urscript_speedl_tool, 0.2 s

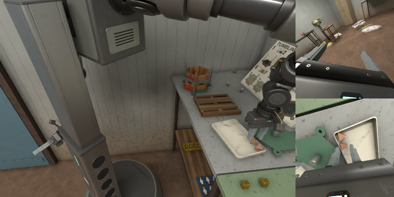R 407 529 464, 0 100 0, -100 0 -10, 31. L -589 675 542, -68 14 -72, -49 63 60, 110. Base. Camera 1422, -3 57 82, 100 5 0

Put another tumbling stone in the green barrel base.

speedl(in_tool([0.001, 0.000, 0.030, 0.00, 0.00, 0.01]), a=5) # right
rq_move(183) # right
speedl(in_tool([0.000, 0.000, 0.000, 0.00, 0.00, 0.00]), a=5) # left
rq_move(0) # left
set_base([0.000, 0.000, 0.00])
